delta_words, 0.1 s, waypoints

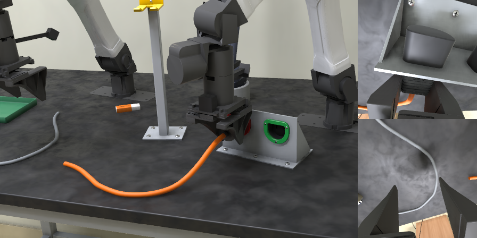R -360 388 1169, 4 100 2, 85 -2 -52, 75. L 74 456 1018, -2 100 -2, 82 0 -58, 37. Camera 503, -3 37 93, 100 7 0

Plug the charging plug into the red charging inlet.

L away 2 cw 1 close 9
